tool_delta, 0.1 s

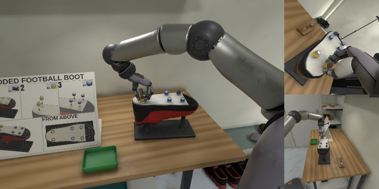R -1 326 592, 0 100 0, 99 0 11, 11, tips 13 27 104, 20 51 105, 5 51 105, -8 34 53. Base. Camera 510, 0 47 89, 100 0 0

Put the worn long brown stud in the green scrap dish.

R500500500500500481489t501509497i499495499m500494498r500500498 B500500500
